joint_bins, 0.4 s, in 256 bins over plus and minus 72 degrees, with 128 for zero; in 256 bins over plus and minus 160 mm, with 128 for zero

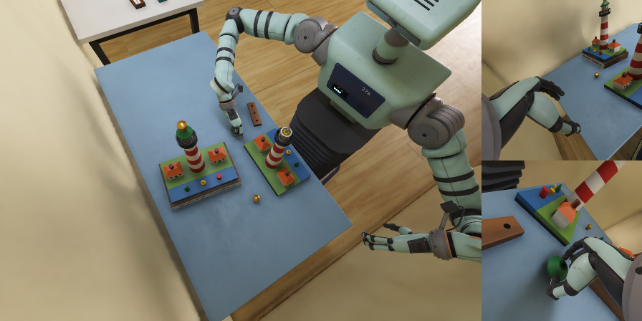R joints 36 78 -37 118 113 -59 -25, 425 -242 20, 0 0 -100, 26 97 0, 23, tips 13 15 91, 14 62 92, 5 37 53. L joints 17 63 32 122 131 -110 58, 412 333 221, -13 -41 -90, -96 30 0, 59, tips 12 -4 104, 18 -76 105, 4 -75 105. Torso joints 165. Base. Camera 749 113 819, -29 -27 -92, -76 65 5

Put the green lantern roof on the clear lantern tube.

148 133 129 138 137 117 152 24 128 128 128 128 128 128 128 128 128 128 128 128 128 128 128 128 189 128 128 128 128 128 128 128 128 128 128 128 128 128
